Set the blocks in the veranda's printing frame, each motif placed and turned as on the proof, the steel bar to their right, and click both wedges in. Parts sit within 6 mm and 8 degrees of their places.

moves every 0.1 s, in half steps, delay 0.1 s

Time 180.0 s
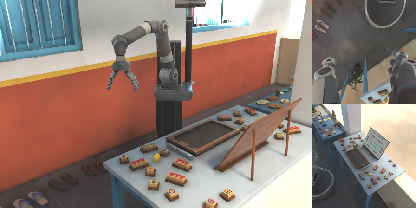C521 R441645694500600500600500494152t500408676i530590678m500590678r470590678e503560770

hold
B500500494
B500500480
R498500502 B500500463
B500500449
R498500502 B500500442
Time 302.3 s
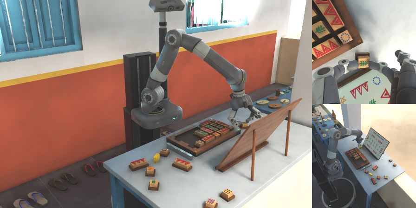C521 R614675611524597505594476522024t500474658i530595676m500522660r470596676e526565657

R389500485502476502500
R390500481502476502500
R390500477502476502500
R393500474500476502500
R393498470500476502500
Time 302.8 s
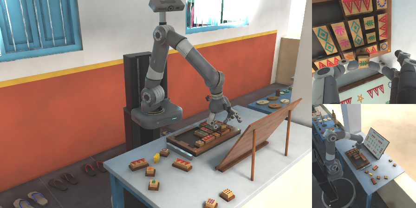C521 R583675606522597510587476544024t500474658i530595676m500522660r470596676e509559660

R397498468502476502500
R407500467502478502500
R423500470501482504500
R439502474499486504500
R460512481500492502500
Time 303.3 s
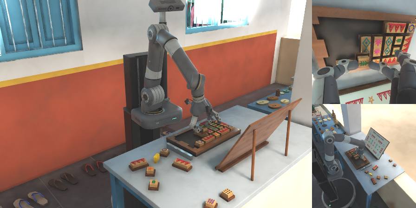C521 R558675599519597514576476561024t500474658i530595676m500522660r470596676e501558662

R473522488500496502500
R487518494
R496508497
R500502498
hold
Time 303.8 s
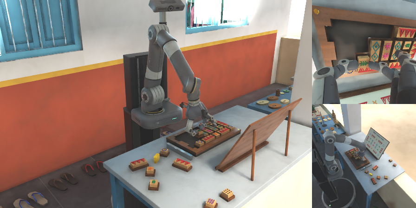C521 R552679596518597515574477563024t500474658i530595676m500522660r470596676e501558660

hold
hold
R502516500504500499500
R502532500507500495500
R500532498e520506485
R500520500
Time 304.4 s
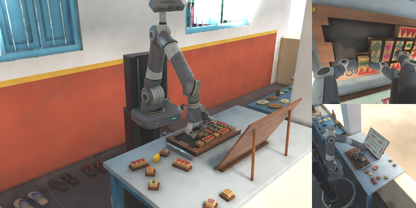C521 R553682596519597517574474562024t500474658i530595676m500522660r470596676e503559657

R504514501
R504514497
R502510498
hold
hold
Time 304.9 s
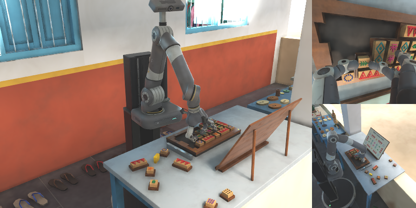C521 R553687596520596518574473562024t500474657i530595676m500522660r470596676e506560655

Rt500503499m500495498
R502502500t500499500m500499500
Rt500498500m500502500
R500498498t500497500m500503500
R500484500t500497500m500504500
R498470500t500498500i500508496m500504500r500508496
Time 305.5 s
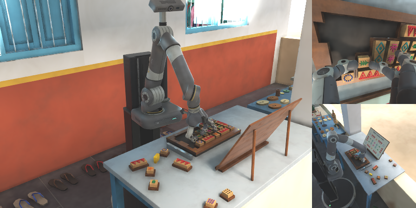C521 R554687596520596517573473562027t500473657i530595676m500523660r470596676e506560655

R495460491500502500500i500519490r500516491
R489458480500506500500i500520488m500501500r500517490
R476472465502510500500i500519488r500516490
R465490447500512500500i500513490r500513491
R455502429500518500500i500509493r500511492
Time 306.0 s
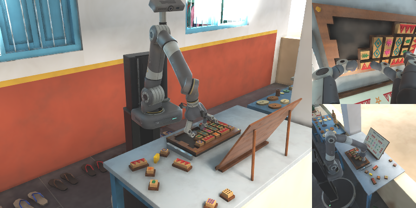C521 R551677592521596516576473559032t500471657i530615665m500527660r470613666e503559657

R447502416500522502500r500507494
R438500407500524502500r500504496
R435500400498524502500i500501499
R435500398498524502500r500505496
R435500400498526500500r500505496
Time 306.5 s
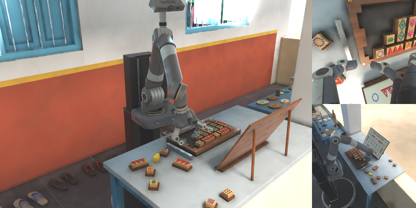C521 R535677568523597512587474543033t500471657i530624658m500527660r470620661e506563645

R435500400498526500500e512530437
R435500400498526502500
R437502399498526502500
R435502398498526502500
R433500398498526502500
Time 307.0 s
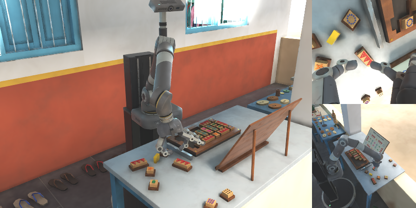C521 R517677540524597506595475520033t500471657i530624657m500527660r470625657e509572626

R435500400498524502500
R438500405498524502500e487552434
R443502412496524499500e484554437
R455508425496518499500
R463514443498514502500
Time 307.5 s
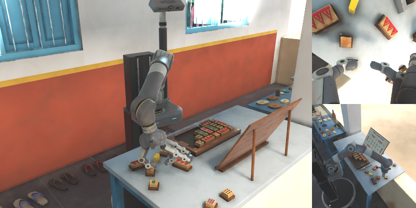C521 R499678513524597500597476497033t500471657i530624657m500527660r470625657e505587606

R475522460498510502500
R485526476498506500500
R495520489498504500500
R499510496
hold
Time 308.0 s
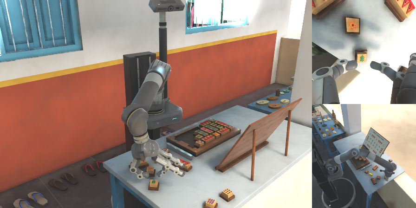C521 R493683503523597498597477488033t500471657i530624657m500527660r470625657e501596598

R500500500498500500500
hold
hold
R500518500
R500536502
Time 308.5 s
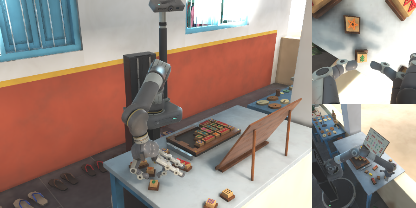C521 R493684502523597497597477489033t500471657i530624657m500527660r470625657e501596598

R500534502
R500520500t500504501m500495500
R500510500t500511501
Rt500510500m500495499
Rt500500499m500499500
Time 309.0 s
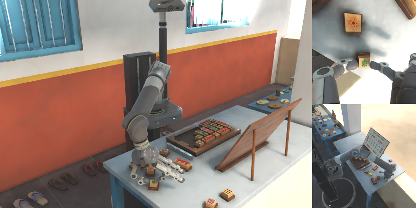C521 R493691503523597497597477489027t500474658i530624657m500524660r470625657e501598597

R502502500t500498498i500499501m500495498r500499501
R502502500t500499498i500495505m500492497r500496503
R500498500i500493506m500494498r500494505
R498484500t500503499m500494498r500494505
R500468502500502500500t500504498i500495504m500494498r500492506
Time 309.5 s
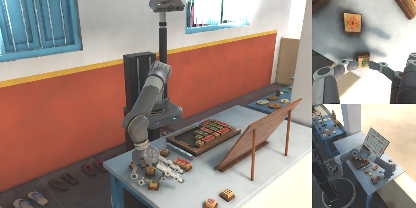C521 R493690503523597497597477489025t500474658i530621661m500522660r470621660e501597597

R505452511t500505498i500497502m500493497r500492506
R511442522500504500500i500498502m500492497r500492506
R521446539500508500500t500506497i500498501m500491496r500492505e524452544
R531458557500512500500i500498501r500492505
R542476576502516500500i500497502r500492505
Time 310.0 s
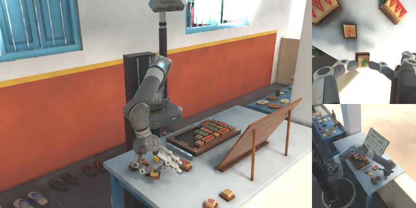C521 R495678507523597496596476485024t500474658i530611668m500522660r470611668e504589604

R546490593502518500500i500494504r500492505
R551498604502520500500t500506498i500494504r500493504
R556498610502522500500i500496502
R558500613502522502500
R558500613502522502500i500499500r500498501e498452607
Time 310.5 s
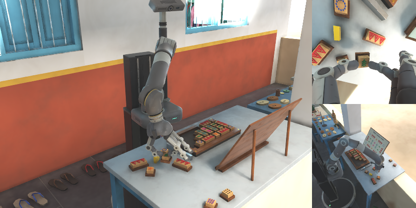C521 R509675533523597491591476467024t500474658i530604672m500522660r470600675e510570629

R556498610502522500500i500496502r500498501
R556498610502522500500
R554498608502522500500i500495502
R554500606502522500500
R555500602502520500500i500497501r500499500
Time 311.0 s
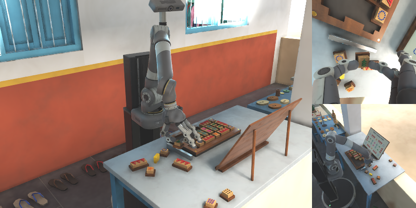C521 R524675564520597486582476448024t500474658i530600674m500522660r470598676e501558659

R553500602502520500500i500496502
R551498600502520500500
R552498598502520500500r500498501
R545500587502520500500
R535500569502516498500
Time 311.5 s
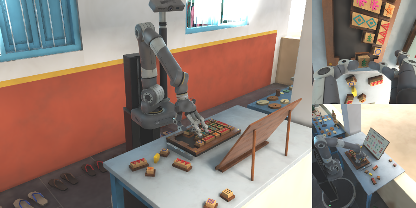C521 R539675592516597483570476433024t500474658i530595676m500522660r470596676e480557674

R526508550502510498500
R516520530502506500500
R508522515
R503512506
hold
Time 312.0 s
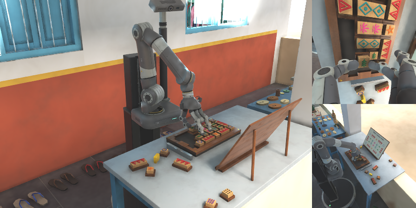C521 R546678605514597482564477427024t500474658i530594677m500522660r470595677e478557677

R500500500
hold
hold
R498516498500500498500
R498532498498500498500
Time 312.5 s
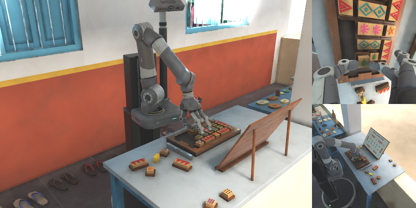C521 R546679605515597482564477427024t500474658i530594677m500522660r470594677e478557677

R498530500
R500518500
R502516498
R506516499
R504510499
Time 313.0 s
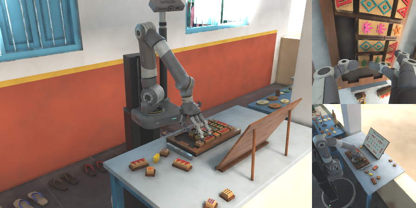C521 R546685604516597481564476427024t500474658i530594677m500522660r470594677e483557675

hold
hold
Rt500503499m500495498
Rt500501500m500499500
Rt500498500m500502500
R502496498t500497500m500503500
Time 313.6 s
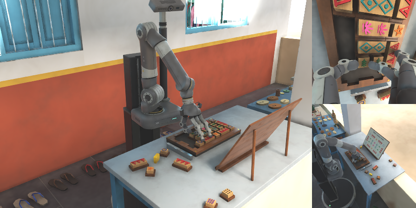C521 R546687604516597481564476427024t500474658i530594677m500522661r470594677e484557674

R502484498t500496500m500504500
R498472498
R491460493500502500500i500502499m500503500r500502499
R484458486t500500499i500516491r500516491
R469474474500502500500t500501500i500517491r500519489
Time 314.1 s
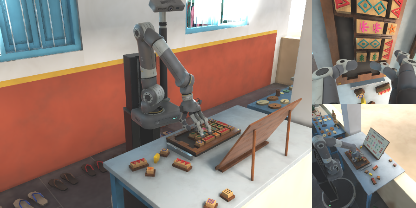C521 R545680603516597481563475426032t500470658i530595676m500526661r470595676e480557676

R455492462500504500500i500517490r500519488
R441498446500506500500i500516489r500515489
R428500436500506502500i500513490r500512491
R419502429500506502500i500510492r500509493
R413500424500506500500
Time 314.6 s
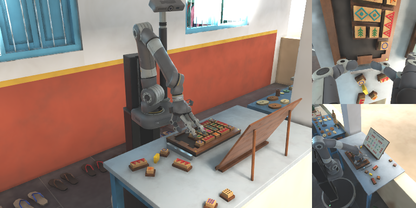C521 R529677589515597481560476424032t500471658i530622660m500527661r470621660e479557676

R412500422500508500500i500503497
R412500422500508502500r500501499
R414500422500506502500
R413500424500506502500i500503497
R411502424500508502500
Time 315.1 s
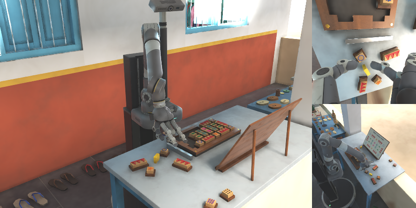C521 R505677568514597481555476420032t500471658i530622660m500527661r470624657e490557666

R411500424500508502500e565520422
R417500426498508502500
R424502431498506500500
R435508445498504500500
R448516455498504502500
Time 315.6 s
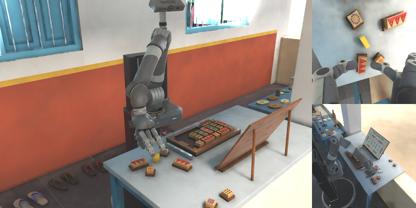C521 R481678548512597480550477416032t500471658i530622659m500527661r470624657e505563644

R467522471
R480526483500502500500
R491520491
R496510497
R500502502
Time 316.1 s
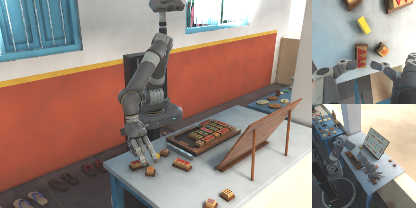C521 R475684542512597480548477416032t500471658i530622659m500527661r470624657e506568632

hold
hold
R500520500
R500536502
R500532502
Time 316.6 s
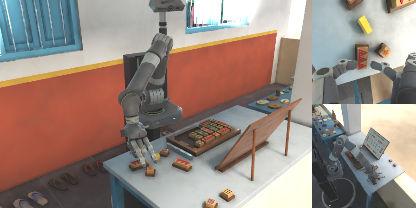C521 R475687542512597480548477416032t500471658i530622659m500527661r470625657e506568631

R500518500t500504500i500503497m500495500
R500510502t500510500m500494500
Rt500505500
Rt500503500i500503497m500499500
Rt500499499i500502498m500495498r500499501
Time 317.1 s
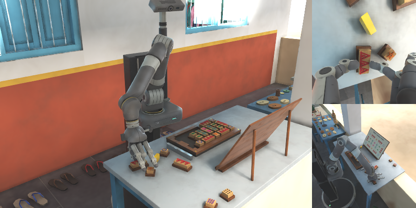C521 R474690542512597480548477416025t500476659i530622660m500524661r470625657e506570629

Rt500500498i500499500m500493497r500494505
R502498500i500498501r500493506
R500486500t500502499i500498502r500492506
R502468500t500504498i500499500m500494498r500492506e504492517
R507450507500494500500i500499500r500492506e500484530
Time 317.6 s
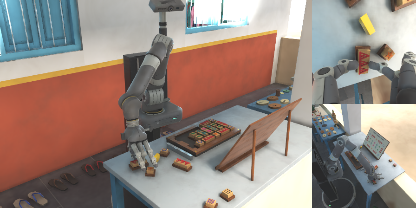C521 R475688542512597480548477416024t500474658i530615665m500522660r470617663e506569630

R516442514500486500500t500505498i500498501m500493497r500492505
R531446526500476500500t500506498i500499500m500491496r500492505
R548460537500464500500i500501500r500492505
R566478549500450500500i500501499m500490496r500492505
R577494559502440500500t500506497r500492505
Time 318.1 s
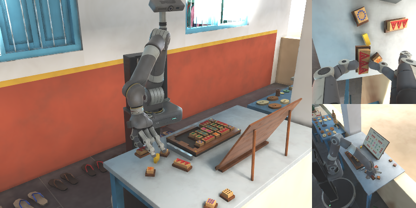C521 R484675549516597482567476430024t500475658i530608670m500522661r470605671e503563642

R586500568502434500500i500499501r500493504
R593500571502428500500i500495503
R595500573502428500500
R595500571502428498500i500498501r500498500
R595500573502428498500i500498501m500490495
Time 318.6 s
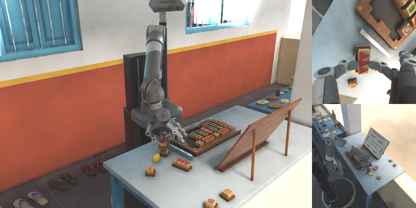C521 R508675568522597496596477486024t500475658i530604672m500522661r470598675e497559656

R595500573502428498500i500497501r500498500
R590500568502430500500
R584500564502436500500i500497502r500499501
R571500554502446498500i500496502
R557502542502458498500
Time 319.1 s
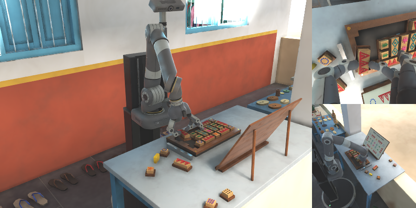C521 R533675588520597511585477548024t500475658i530601674m500522661r470595676e496558662

R538512529502472498500i500499500
R522522517500484500500i500499500
R511518508500492500500i500498501
R504508503
R500502500500500498500
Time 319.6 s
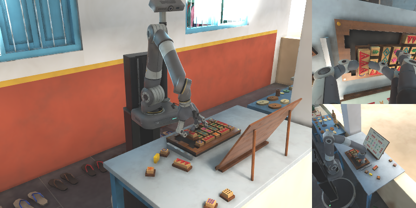C521 R541678593517597515574477564024t500475658i530597676m500522661r470595676e499558661

hold
R500500500
hold
R500502500
R500516500504500499500
R500530500507500495500
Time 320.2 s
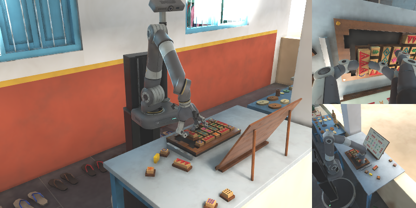C521 R541679593518597515574476563024t500475658i530596676m500522661r470595676e499558661

R500528500
R500518500
R502514500
R504516499
R504510499
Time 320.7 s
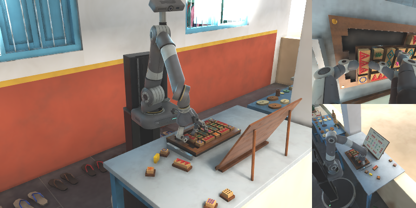C521 R541686593520596518573473563024t500475658i530596676m500522661r470595676e503559656

hold
hold
Rt500503499m500495498
R502502498t500500499m500499500
R502500498t500498500m500502500
R500496498t500497500m500503500
